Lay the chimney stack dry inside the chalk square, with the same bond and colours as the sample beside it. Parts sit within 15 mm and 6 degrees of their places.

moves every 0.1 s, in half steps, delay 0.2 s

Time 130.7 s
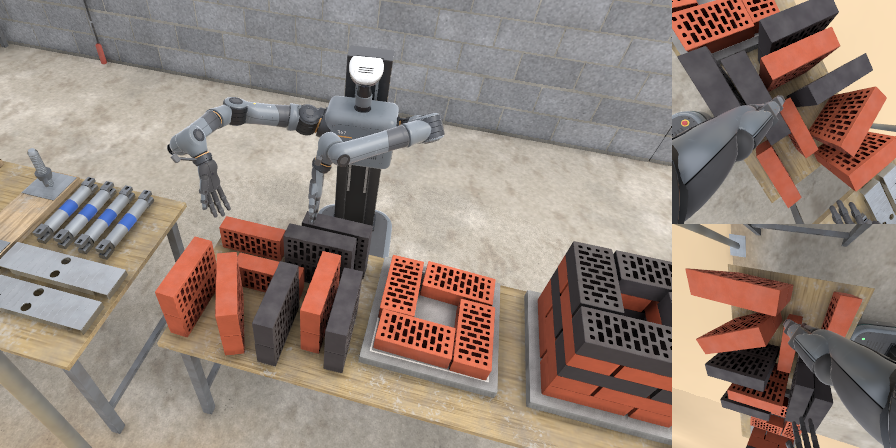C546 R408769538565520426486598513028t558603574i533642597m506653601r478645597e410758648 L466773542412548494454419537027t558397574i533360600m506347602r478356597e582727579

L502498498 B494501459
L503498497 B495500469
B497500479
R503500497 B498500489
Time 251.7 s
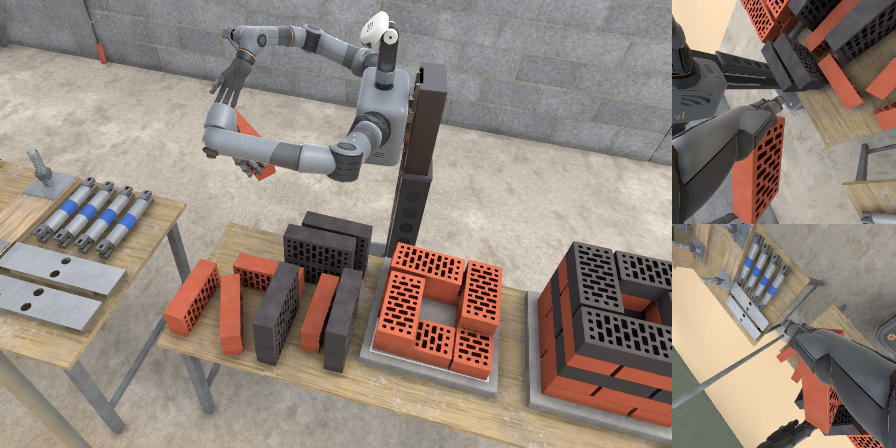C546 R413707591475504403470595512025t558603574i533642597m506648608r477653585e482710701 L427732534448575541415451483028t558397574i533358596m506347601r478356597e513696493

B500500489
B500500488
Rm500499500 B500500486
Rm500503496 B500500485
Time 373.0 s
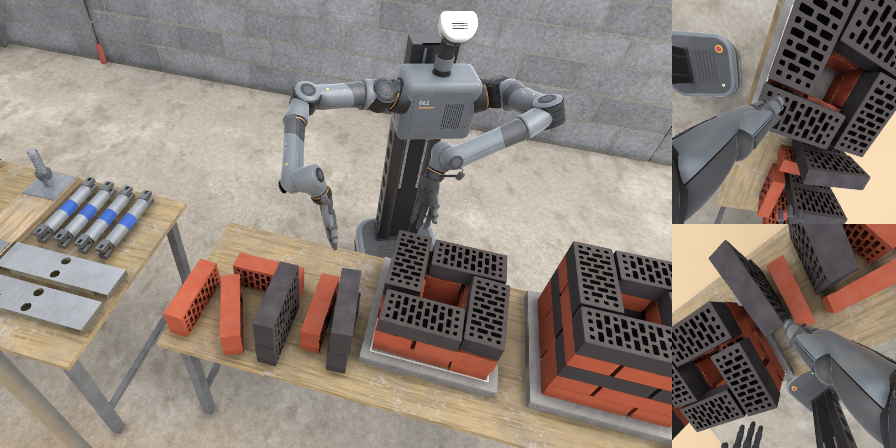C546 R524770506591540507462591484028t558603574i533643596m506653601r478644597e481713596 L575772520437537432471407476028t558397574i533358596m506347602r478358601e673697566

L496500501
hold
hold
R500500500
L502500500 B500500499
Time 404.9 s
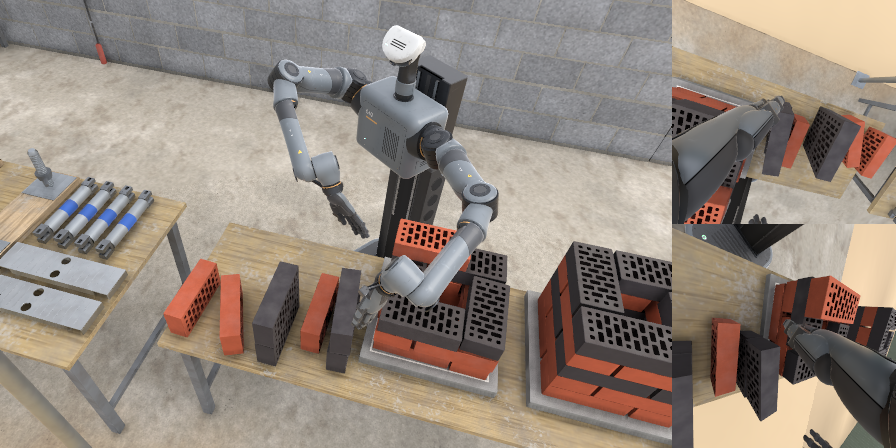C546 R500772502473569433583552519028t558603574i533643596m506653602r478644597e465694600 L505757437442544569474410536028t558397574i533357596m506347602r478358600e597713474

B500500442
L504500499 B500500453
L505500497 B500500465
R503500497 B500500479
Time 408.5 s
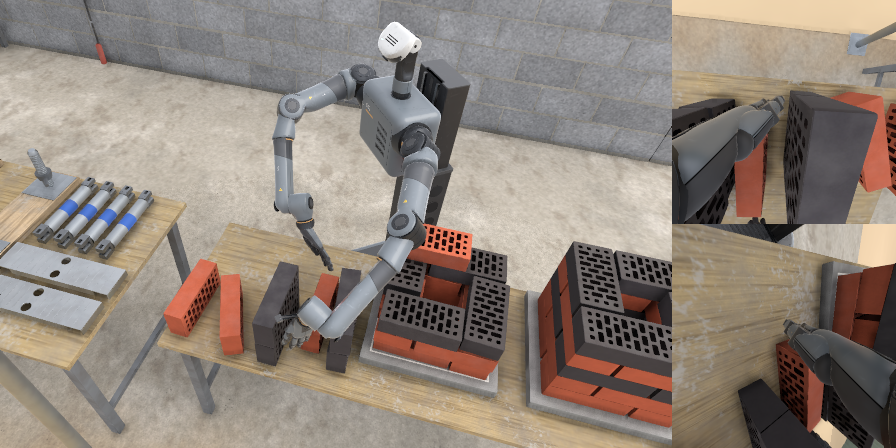C546 R482836517461568438585552504028t558603574i533643596m506653602r478644597e468736611 L475821452455544578481410539028t558397574i533357596m506347602r478358600e558742475

R484514483496510501500 L495516522515498495500
R478504474492514500500 L494506530521498493500
R475498469490516500500 L496500536525498492500
R473494469490518500500r500497504 L496502544527496492500
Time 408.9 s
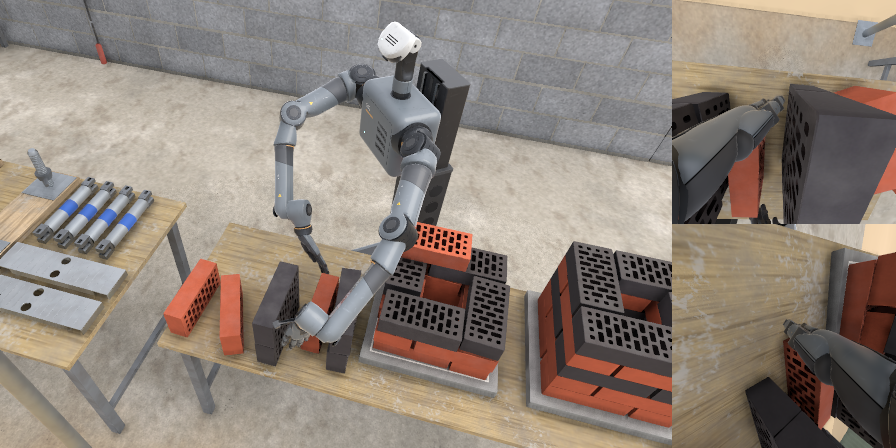C546 R479840514457566439585552496028t558603574i533643596m506653602r478649591e470741610 L474823455456537582478407530028t558397574i533357596m506347602r478353593e553747478

R478490466490520500500r501493510 L498504548526494490500r500503504
R484484467r501489516 L503504542523492491500r501507509
R489478468 L506500538521488491500
R491470469493524495500r502483524 L507492531r501511515
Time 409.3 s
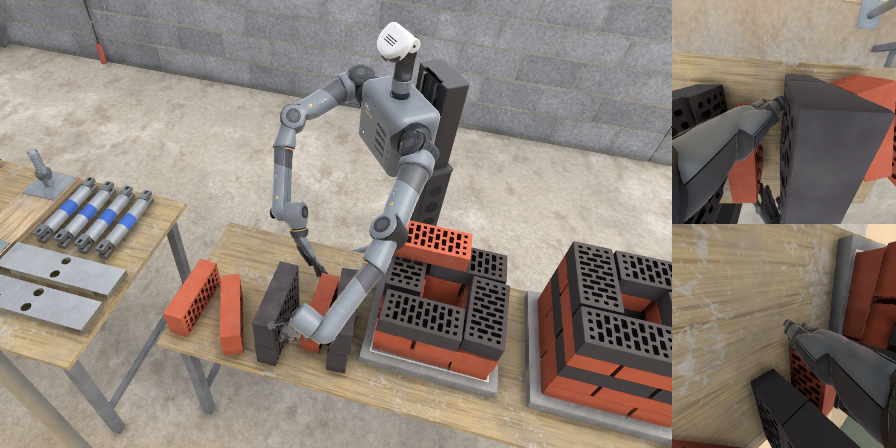C546 R476840512456564437584554496028t558603574i533643596m506653601r477656578e470744611 L473822458460534585478406527028t558397574i533357596m506347602r477346582e548749480

R491464471490526492500r502481527 L507484529r501512516
R490462472490528490500r503479529 L502480528518482490500r502514519
R486464474m500499501r503477530 L499480531r502515520
R486470474r503475530 Lr502517522
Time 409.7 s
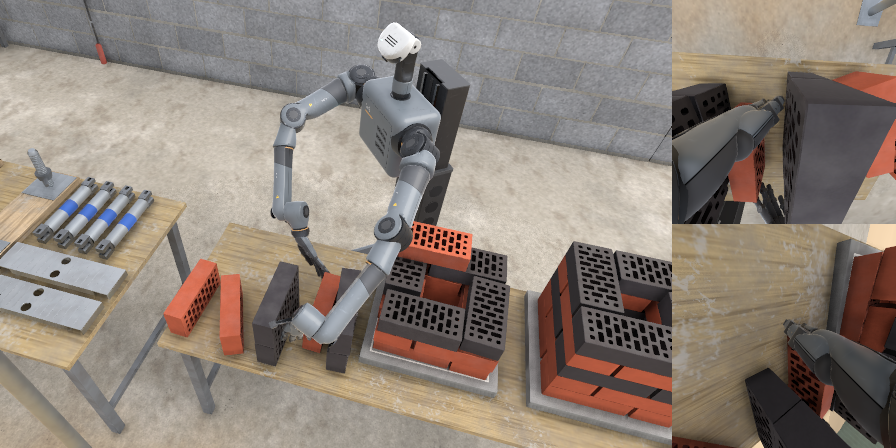C546 R478837511458564436584554499028t558603574i533643596m506653601r477655580e470741611 L474820457459534585477406526028t558397574i533357596m506347602r477345581e552747478

R484476475492532490500r503474530 Lr502517522
Rr503473531 L495494534r502519523
Rr503472530
Rr503471530 L498496535r502520524
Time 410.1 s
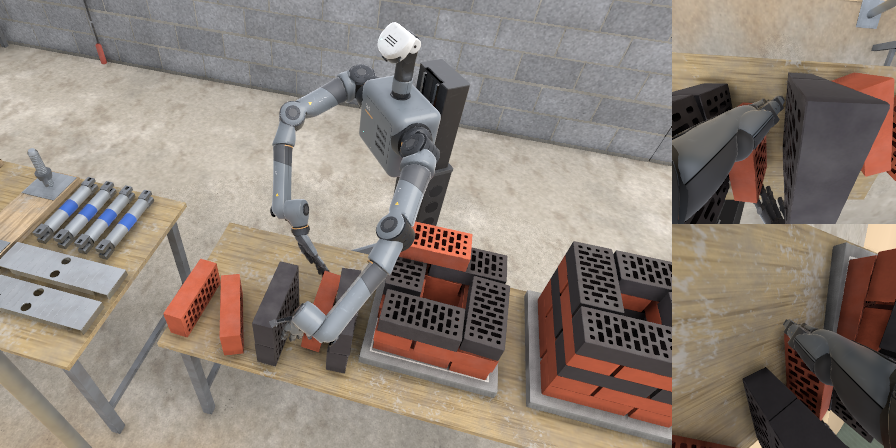C546 R478836511459565436585553499028t558603574i533643596m506652602r477653585e469740611 L474819457459534585478406527028t558397574i533357596m506347602r477345581e552746478

R486482472r503471527 Lr503525532
Rr503472525 Lr503527536
Lr504530538
Rr503472523 Lr504532539
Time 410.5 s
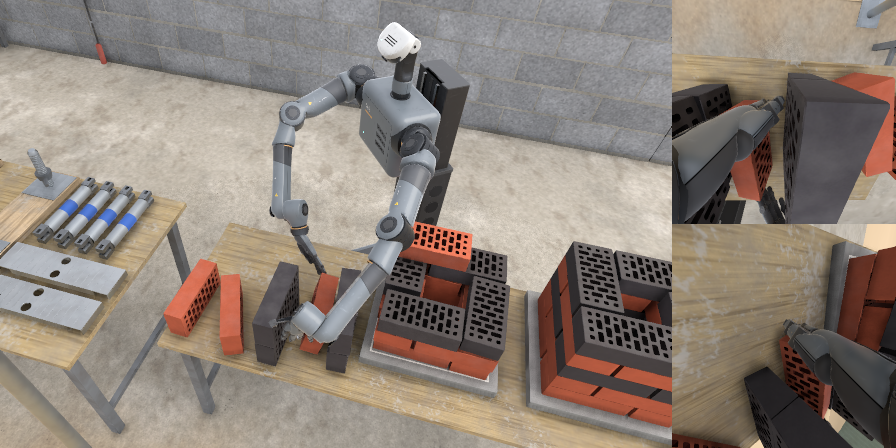C546 R477836511459565436585553499028t558603574i533643596m506652602r478647594e469741611 L475820457460534585478406527028t558397574i533357596m506347602r476341572e552746478

Lr504535541
Rr503472522 Lr504536542
Lr504538543
hold
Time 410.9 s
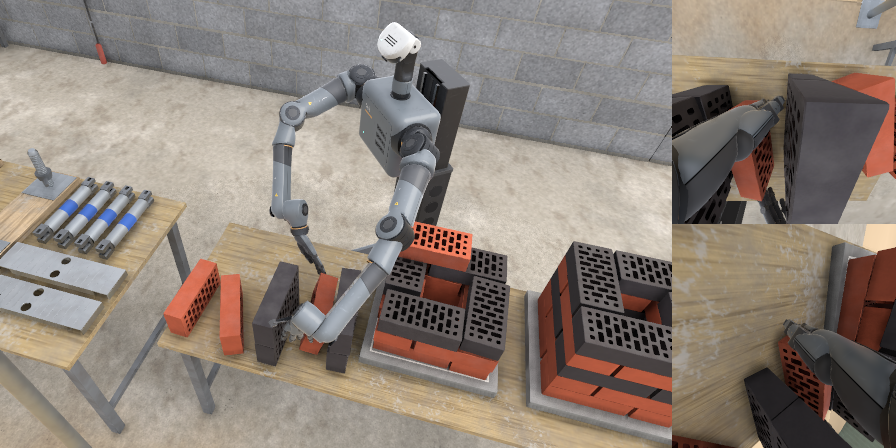C546 R478836512459565436585553499028t558603574i533643596m506652602r478644597e469741611 L475820457461535585478407528028t558397574i533357596m506347602r476342573e552746478

hold
R487462470 L494476538e510488492
R487442470 L494456538
R487418470 L496434536
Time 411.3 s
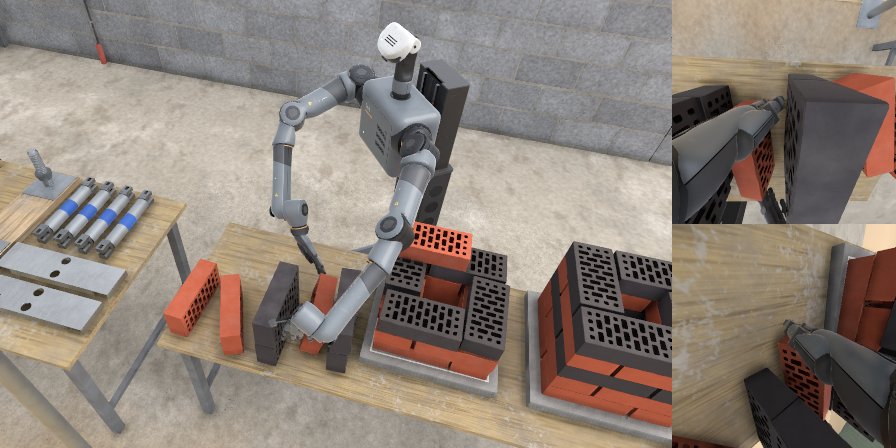C546 R478834512459565437585553499028t558603574i533643596m506652602r478644597e469739611 L474817457461535585478407528028t558397574i533357596m506347602r476342573e553744477

R488404474488530492500 L496420538
R488390472r503475520 L496404536
R488384474 L494396536
R488378474 L493390534521482491500
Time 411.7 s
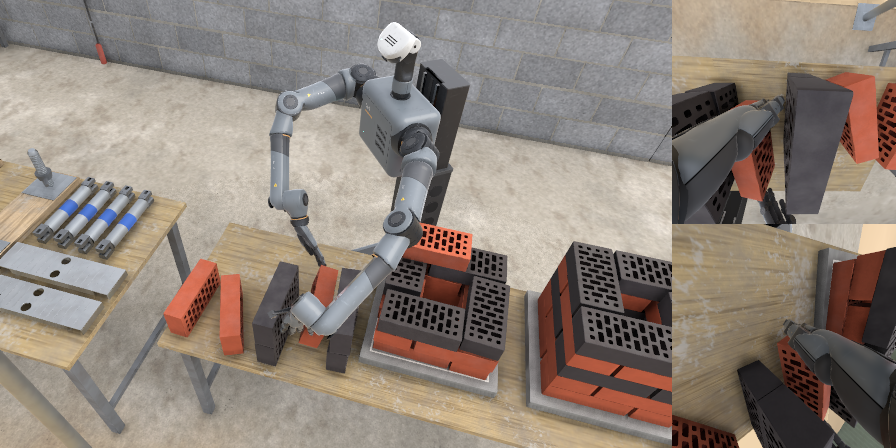C546 R478820512459565436585553500028t558603574i533643596m506652602r478643598e466727613 L475803456460535585477407527028t558397574i533357596m506347602r476342573e558735474

R490378476 L495390534
R490378476r502477518 L497390533
R491378477 L495390534
R489378478 L495390534
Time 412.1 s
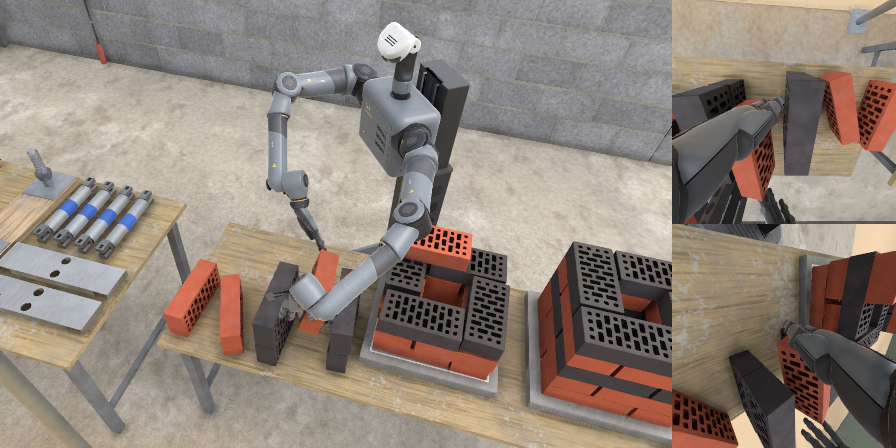C546 R478796512459565437585553499028t558603574i533643596m506652602r478642600e465711616 L474779456460535585477407527028t558397574i533357596m506347602r476342574e562725472

R490380482r502478517 L494390536519484494500
R490388492488532492500 L490396545519486494500
R491398504490534492500 L484404557521490495500e500470502
R490408521492538492500r502479516 L475412573522494499500
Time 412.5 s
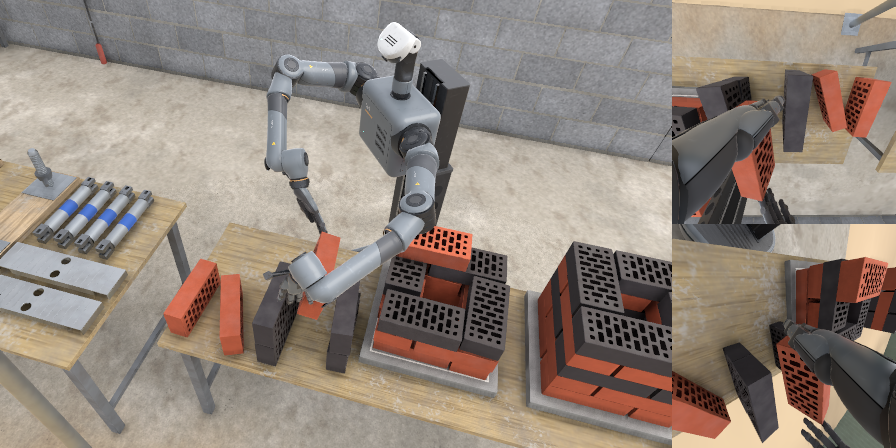C546 R478778513458566437585552498028t558603574i533643596m506652602r478642600e465699621 L474761457461534585478406527028t558397574i533357596m506347602r477343576e563718472

R489416533492542492500 L466420586522498499500
R489426543494544491500 L462428597525502501500
R489432550494546491500r502481515 L462434603525504503500
R488442548494546493500r502482514 L463444601525504501500
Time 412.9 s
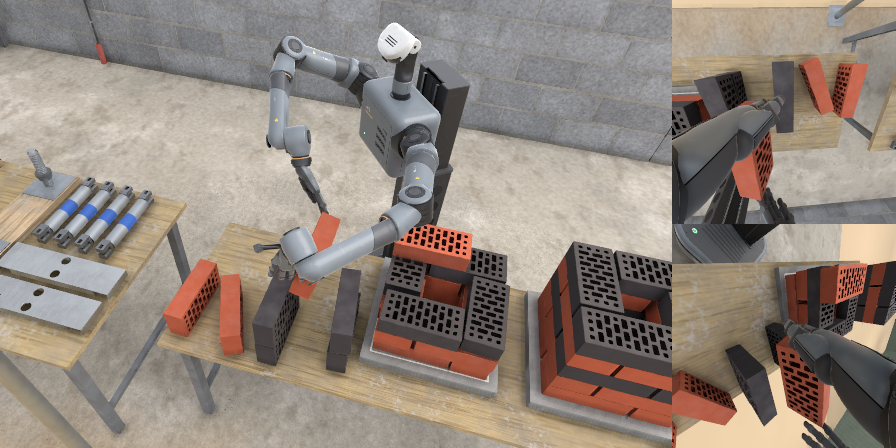C546 R478763526452568444585551489028t558603574i533643596m506652602r478642600e468687632 L466745470470529591487404526028t558397574i533357596m506347602r477344579e559714473

R486448540494544493500r502483514 L468450593524502499500
R487458525494540491500r502482514 L477460579524500497500r504535535
R485468514492536492500 L486470565523498493500
R484476500490532494500r502481516 L494478546
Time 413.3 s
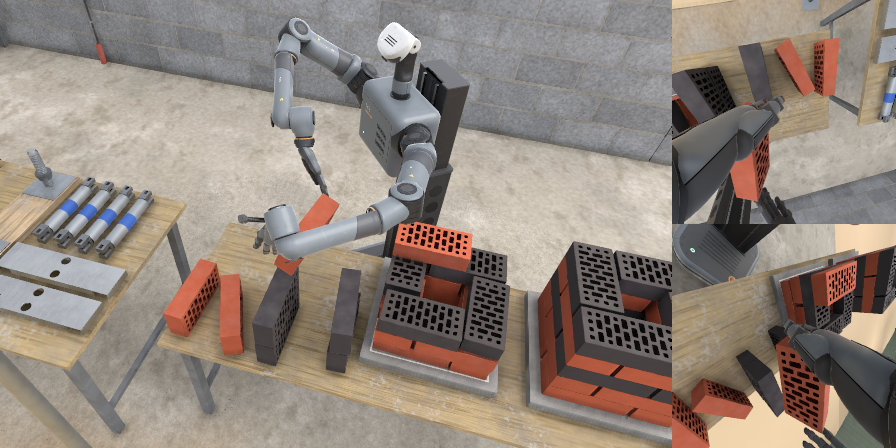C546 R478757537448570451585550482028t558603574i533643596m506652602r478644597e471679642 L460738482478523595496403523028t558397574i533357596m506347602r477347584e553713475

R485480489
hold
Rr502480518
Rr502479518
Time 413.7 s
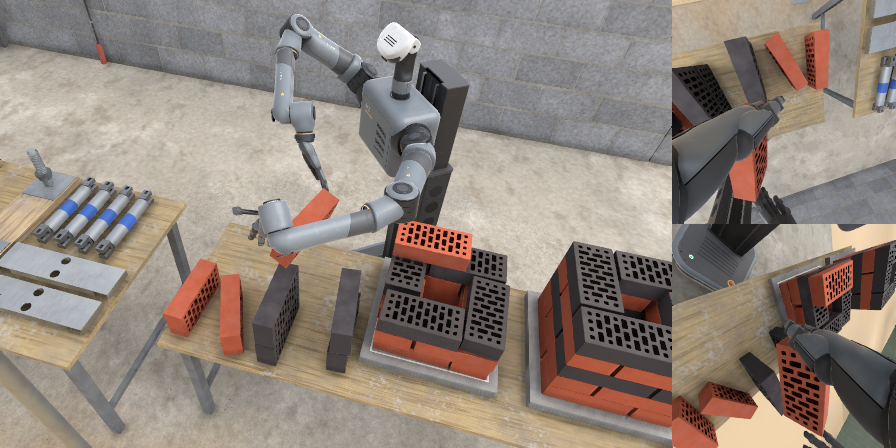C546 R478756539447571453585550480028t558603574i533643596m506652602r478645596e472678644 L458737484480521596498402521028t558397574i533357596m506347602r477348585e552714475

hold
Rr502478519
Rr502478520 B496500496
B488500490
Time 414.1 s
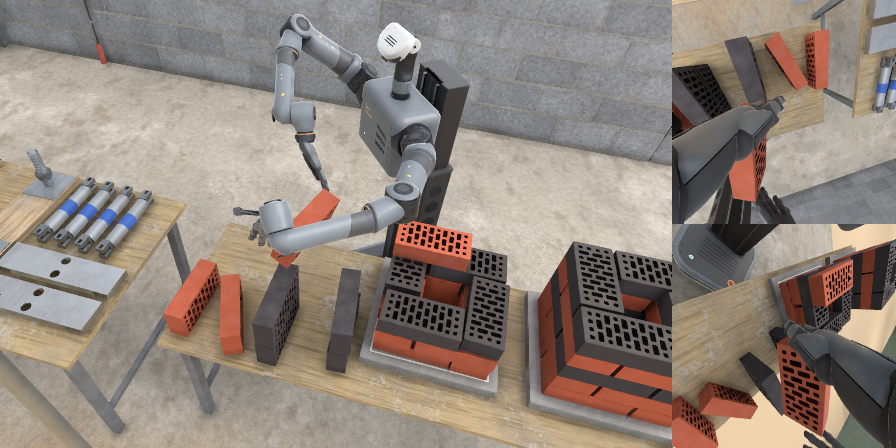C546 R478756539447571453584550480028t558603574i533643596m506652602r478646595e472678644 L458737485480521596498402521028t558397574i533357596m506347602r477348586e552714475

R487480487r502477520 B478500481
B469501474
L515480538 B462501467
R488478492 B455502462
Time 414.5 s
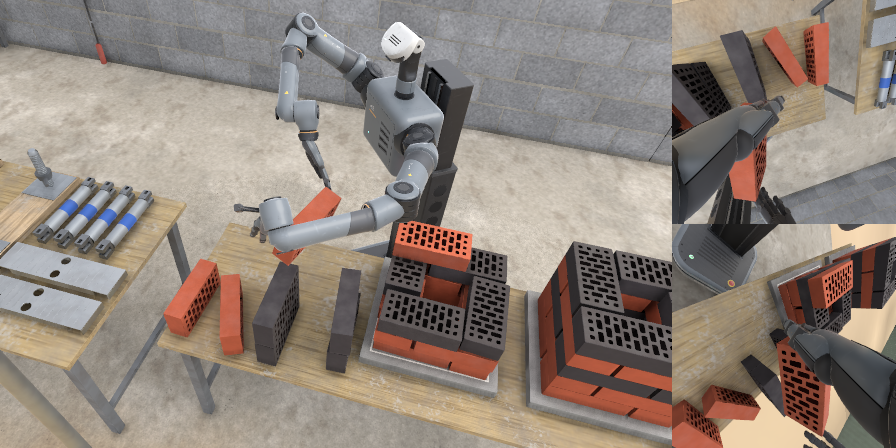C546 R484756548445571457583550475028t558603574i533643596m506652602r478645596e482678652 L461737495486522597499402522028t558397574i533357596m506347602r477348585e554714479

Rr503477520 L511486530515488486500 B449502458
R484482485489528496500 B443503453
L514486526 B438503451
Rr502478519 B434503448
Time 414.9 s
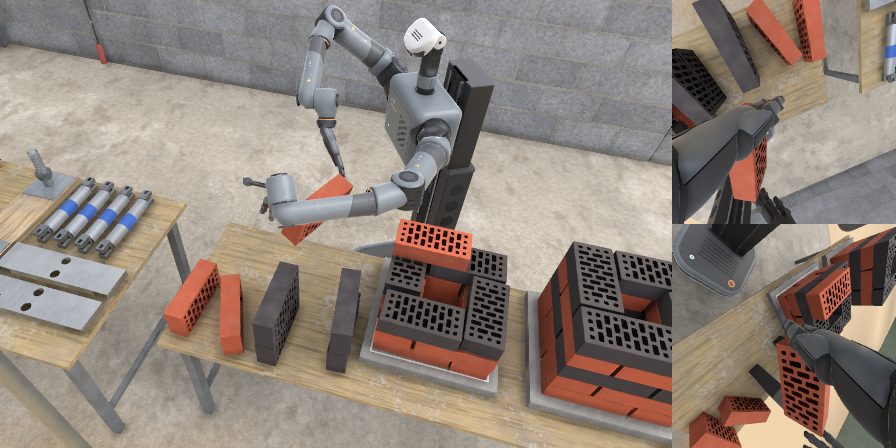C546 R496756566440571463580550466028t558603574i533643596m506652602r478645597e510678671 L468737516497522597502403522028t558397574i533357596m506347602r477348585e559713490

R486478491r502478518 B432503446
Rr502477518 B431504443
L516486525 B431504443
B432504445
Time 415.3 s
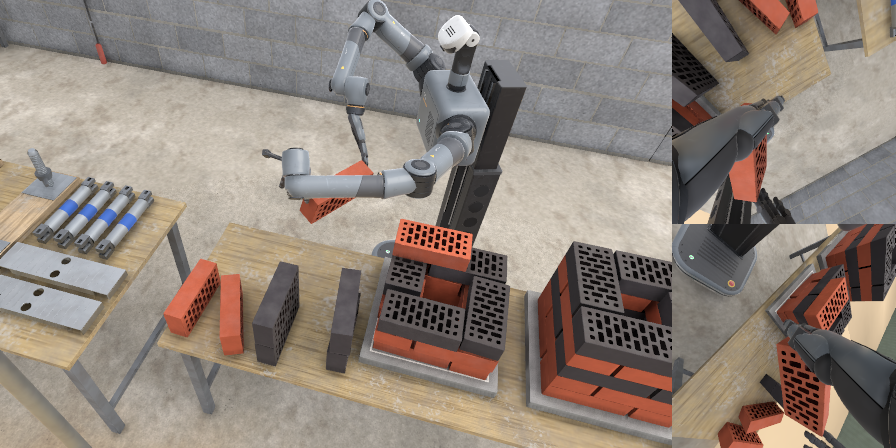C546 R520756589434571474573550453028t558603574i533643596m506652602r478644597e551678689 L483737544514522597506403522028t558397574i533357596m506347602r477348585e568713503

B434503448
Rr502479517 L518488518 B437503450
B442503454
B447503457
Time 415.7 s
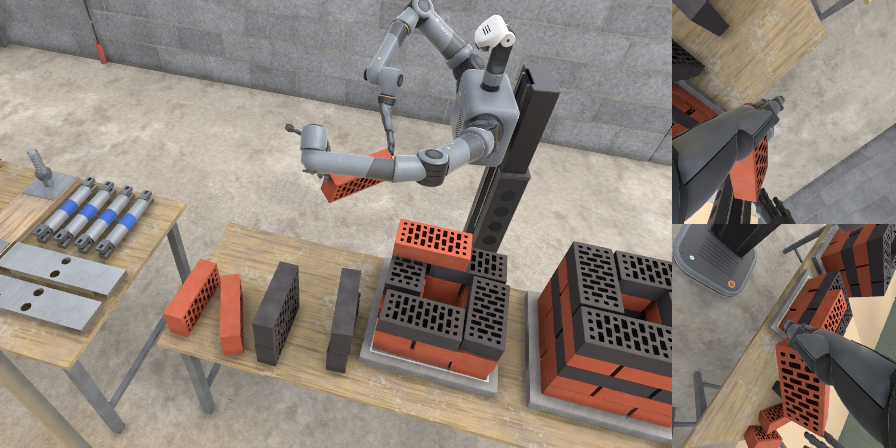C546 R547756607431571485564550441028t558603574i533643596m506652602r478643598e593678701 L503737569529522593509403521028t558397574i533357596m506347602r477348585e579713514

R474484494 B453502463
Rr502479517 L518490518 B461502470
B468501475
Rr502480517 L518490515 B476501482
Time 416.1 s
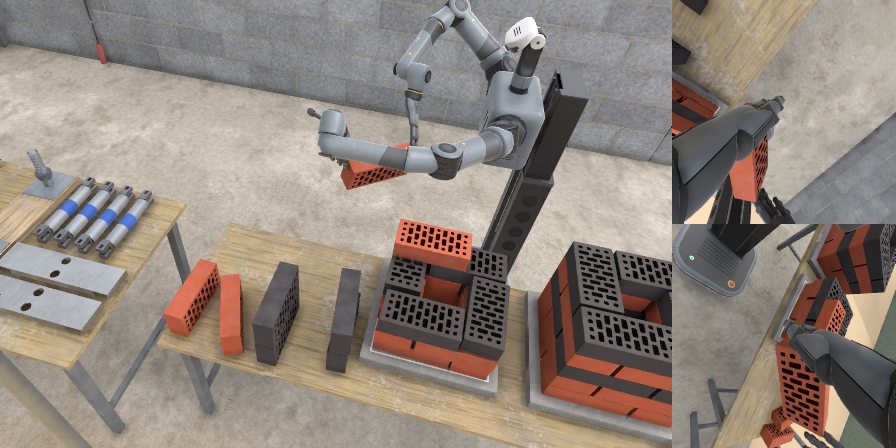C546 R567756617430571494556550434028t558603574i533643596m506652602r478644597e624678704 L519736584540522589512403519028t558397574i533357596m506347602r477348585e589713521

R472484494 L519490512 B485501489
L520490514
B499501508
B500501525
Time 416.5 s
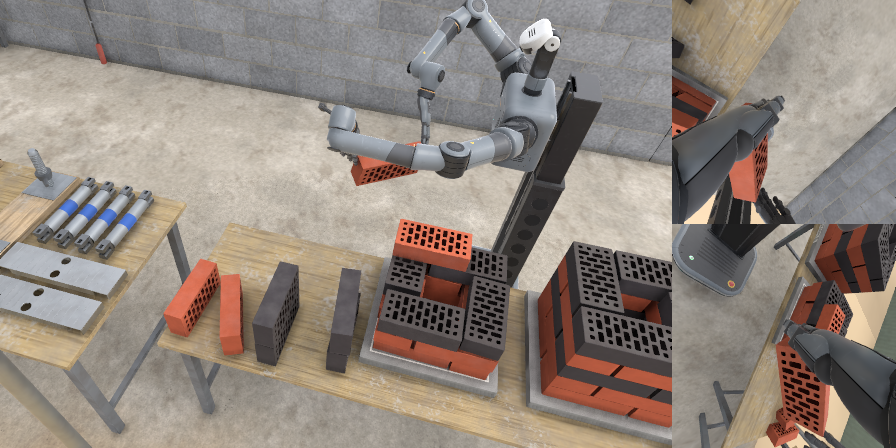C546 R575756618430571496554550432028t558603574i533643596m506652602r478645596e635678704 L526736588543522588513402518028t558397574i533357596m506347602r477348586e593714522

R476482495r502478519 L521488514 B500501540
R481478490489526505500 B500501546
L526486508 B500501538
B500501519
